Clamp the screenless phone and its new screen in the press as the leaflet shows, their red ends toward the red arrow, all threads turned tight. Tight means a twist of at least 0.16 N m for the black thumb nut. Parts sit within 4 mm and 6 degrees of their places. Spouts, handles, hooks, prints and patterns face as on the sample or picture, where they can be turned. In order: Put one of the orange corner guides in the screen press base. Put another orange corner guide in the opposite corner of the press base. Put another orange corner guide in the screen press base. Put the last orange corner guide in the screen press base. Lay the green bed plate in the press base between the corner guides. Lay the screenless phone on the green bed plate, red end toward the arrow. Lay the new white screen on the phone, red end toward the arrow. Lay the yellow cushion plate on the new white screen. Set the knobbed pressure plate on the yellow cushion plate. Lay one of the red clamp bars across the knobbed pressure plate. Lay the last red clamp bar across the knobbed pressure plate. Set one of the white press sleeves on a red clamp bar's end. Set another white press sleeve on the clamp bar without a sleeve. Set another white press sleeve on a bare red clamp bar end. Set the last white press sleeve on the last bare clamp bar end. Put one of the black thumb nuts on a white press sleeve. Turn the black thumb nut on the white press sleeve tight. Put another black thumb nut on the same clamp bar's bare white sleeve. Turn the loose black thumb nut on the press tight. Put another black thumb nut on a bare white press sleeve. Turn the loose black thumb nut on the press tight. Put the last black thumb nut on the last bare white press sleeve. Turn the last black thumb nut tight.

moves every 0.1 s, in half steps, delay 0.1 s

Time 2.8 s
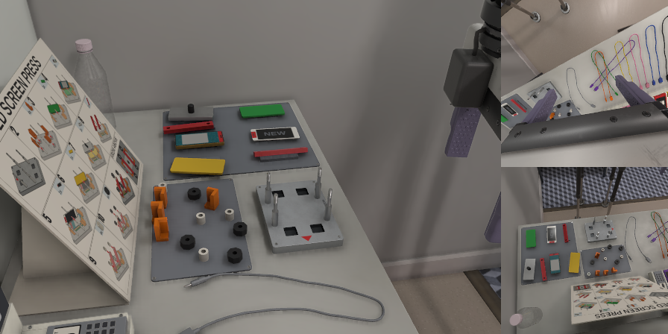C535 R551566330500600500490500400110e632538301

hold
R494502508e499486501
R487504522500498500500e493468504
R475508544500494500500e481444509
R458514567500492500500e458440513
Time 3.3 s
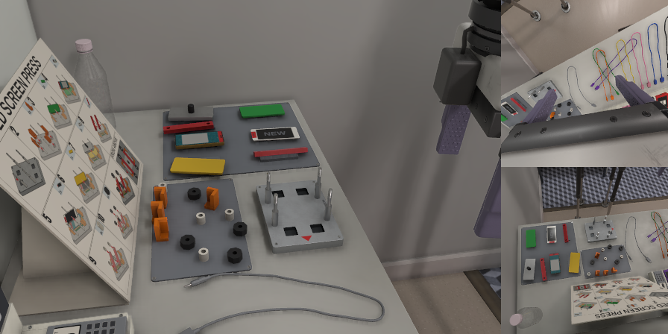C535 R548567334500600500492500400110e630531302

R448518583500490500500e431462516
R445520589500490500500e417482518
R444520590500490500500
R444520590500488500500
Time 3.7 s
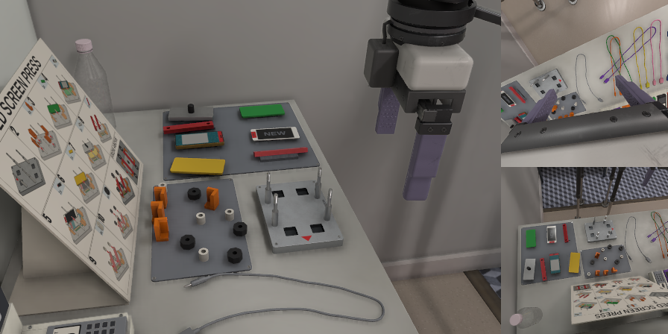C535 R536571352500600500500500400110e613525306

R444520590501488501500
R444520590501490501500
R444518590500490500500
R443518593500490500500
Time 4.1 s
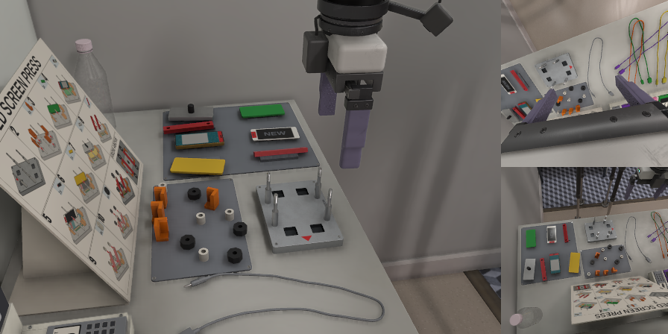C535 R524575372501600500508500400110e593524314

R445518589501490501500
R451518581501490501500
R461514564500492503500
R470510548499494501500
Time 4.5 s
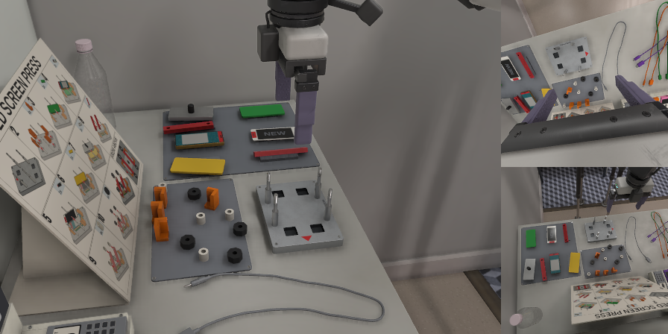C535 R514579389500600500515500401110e578524324

R481506527
R491504514
hold
R499500501
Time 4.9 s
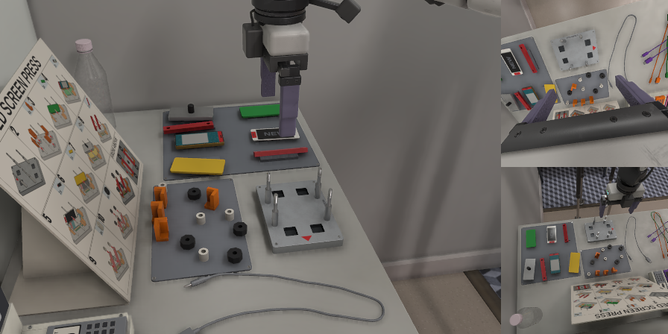C535 R511579393500600499516499401110e574525328

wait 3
B501499500
B507494500
B517485499
B528475498
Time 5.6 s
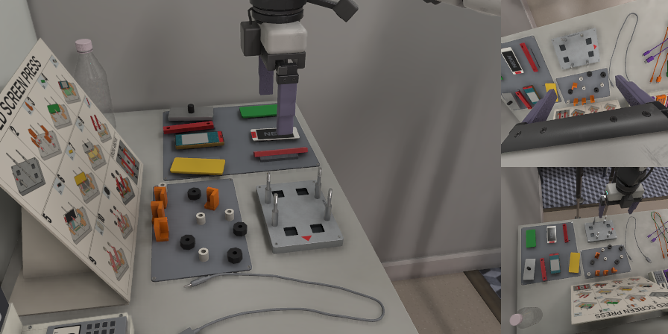C535 R508579395500600500516500401110e571525331

B535468498
B538466498
B536468498
B531473498
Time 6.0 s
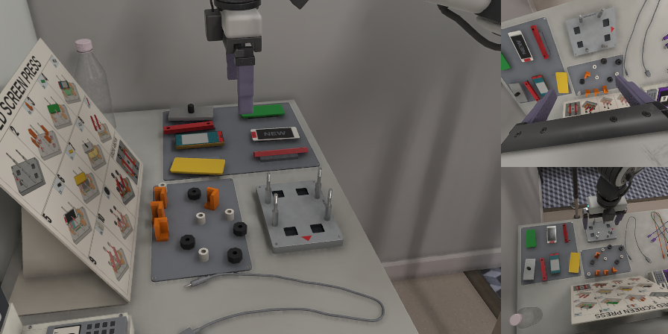C535 R494580412500600499515499401110e557525347

B521482499
B509492500
hold
R503496497
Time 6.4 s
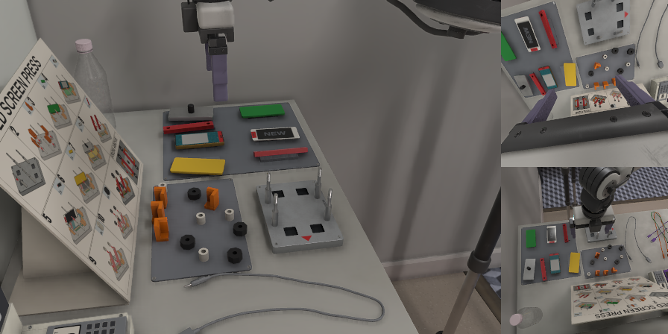C535 R489580418500600499515499401110e552525352

hold
hold
hold
hold
R489510496500502500500
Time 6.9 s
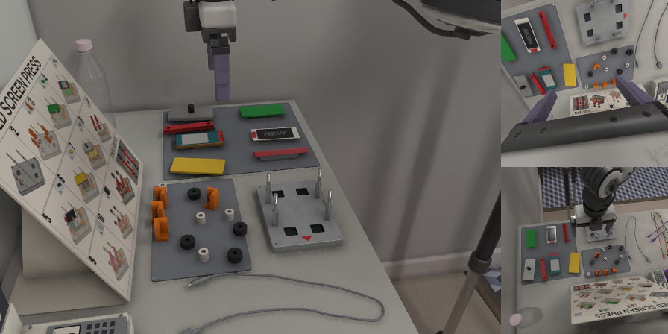C535 R489579418500600500515500401110e552525352

R476524491500504500460
R457544485500506500460
R442560477500508500460
R432572475500510500500
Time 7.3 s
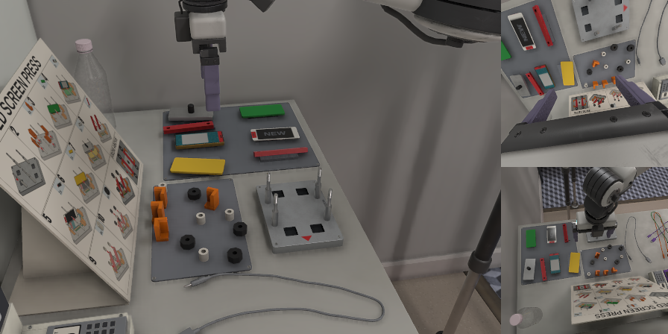C535 R483586415500600500512500401110e549530354

R431576473501510501500
R435576475501510501460
R440574478500510503460
R450574483499508501461
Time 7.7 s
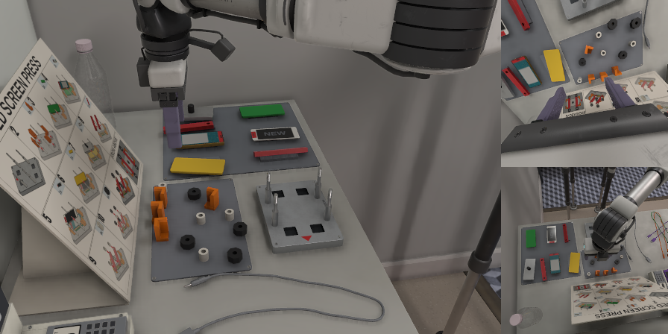C535 R468604409500600500504500400070e543539359

R461572486499506501500
R476560491
R489544496
R496524498501500501500
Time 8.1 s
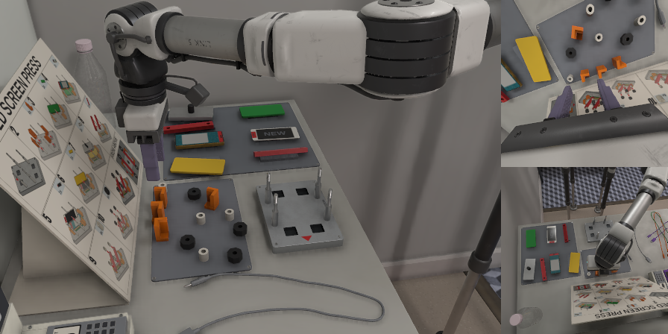C535 R462616407500600500501500400033e540546362

R499512499
hold
hold
R501500501
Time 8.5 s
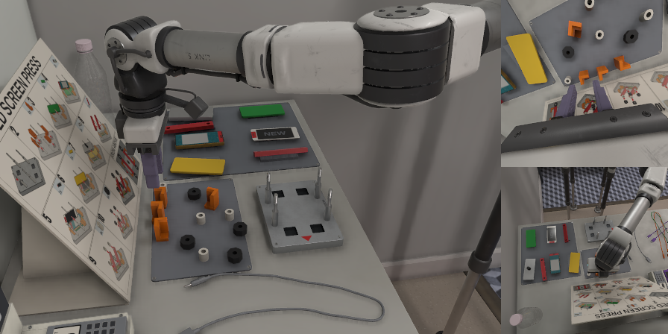C535 R462618407500600500501500400031e540547362

hold
hold
hold
R504510499500504500500
R507524499500508500500
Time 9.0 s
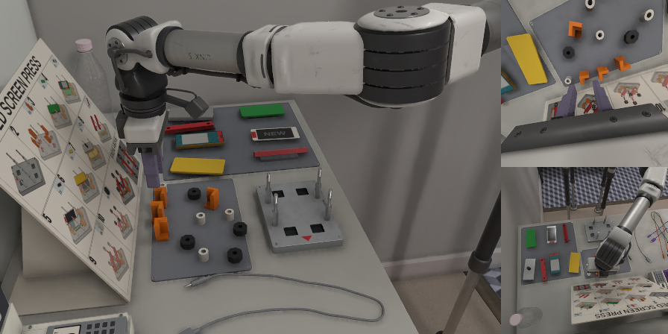C535 R462620407500600500499500400031e540547362

R507536499
R503538500
R500532500
R500522500
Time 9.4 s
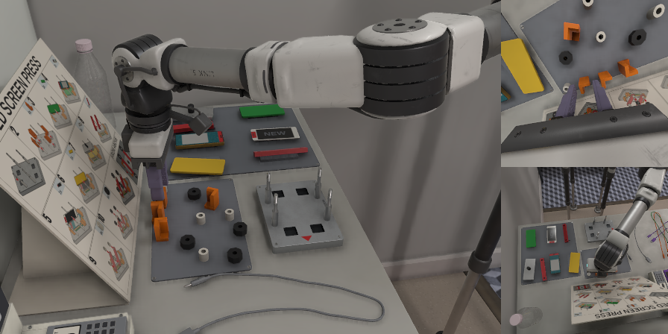C535 R463626407500600500498500400031e541551362

R500510500
hold
hold
R500500500500500500482
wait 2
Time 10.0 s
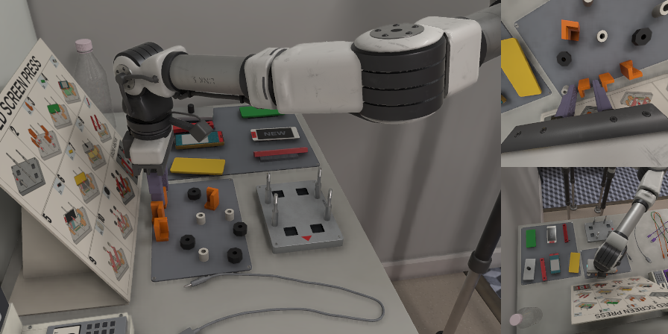C535 R463628407500600500498500400031e541552362

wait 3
R500500500500500500492
hold
hold
R500484500
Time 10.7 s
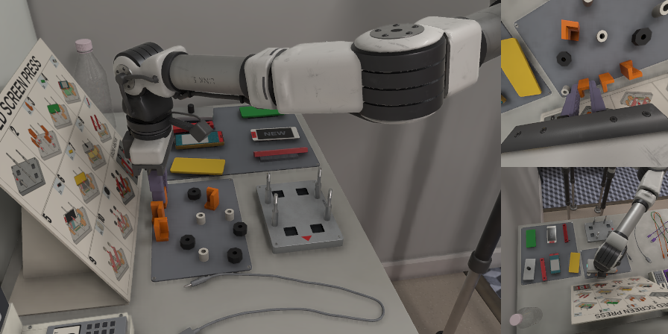C535 R463628407500600500498500400019e541552362

R503466500500496500500
R520440501500480500500
R541426501500460500500
R565428504500438500500
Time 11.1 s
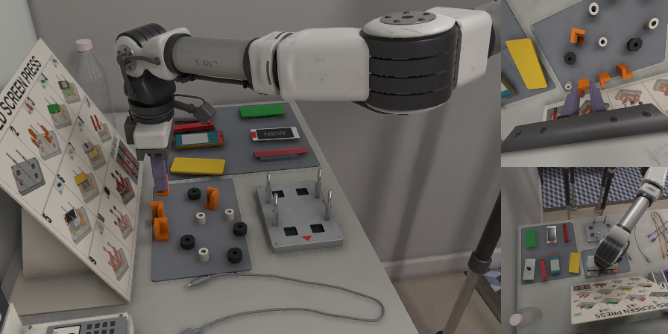C535 R467616407499600500512500401019e543545358

R583442506501420499500
R593458506500410497500
R595468504500406497500
R594476507501406499500e549482456
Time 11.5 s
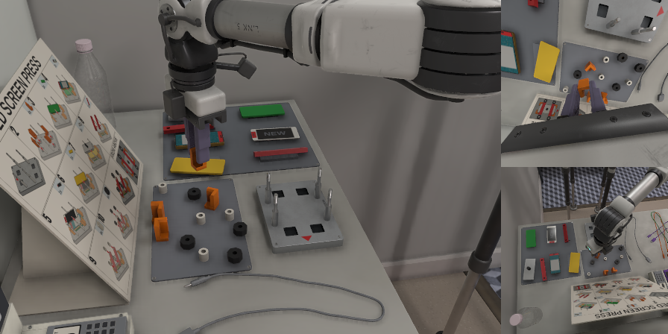C535 R486606408499600500568500427019e553537348

R594480507500406500500
R592486507499410499500
R588496505501414499500
R576520505501424499500
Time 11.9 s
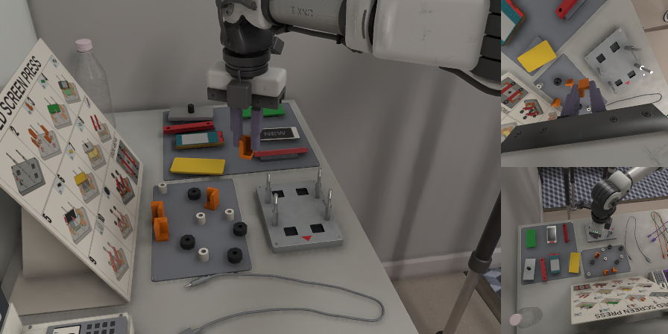C535 R505603410499600500599501484019e563534341

R562542504501436499500
R537560502500460500500
R517568501500484500500
R504560502
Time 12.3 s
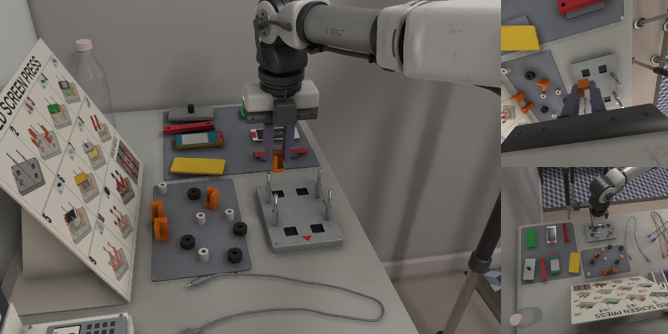C535 R514615410500600500599500515019e566538338

R500544500
R500526500500500500500
R500512500
R500504500
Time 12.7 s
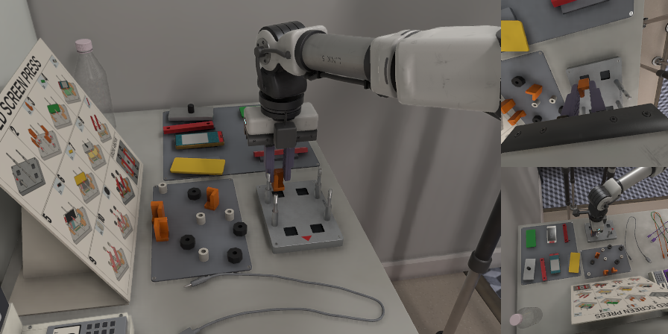C535 R514621411500600500599500515019e565541339

R500502500
hold
hold
hold
R500510500
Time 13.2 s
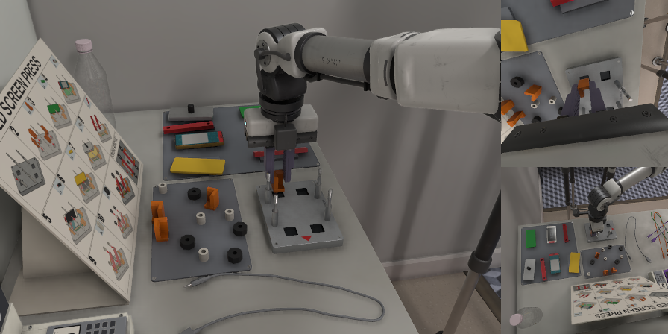C535 R514622411500600500599500515019e565541339

R500518500
R500520500
R500516500
R500514500
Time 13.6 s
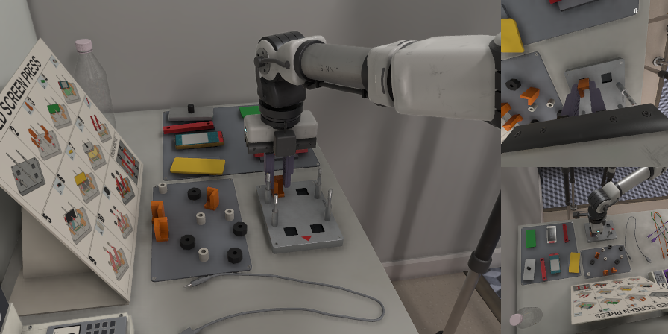C535 R514625411500600500599500515019e565543339

R500514500
hold
hold
R500500500
hold
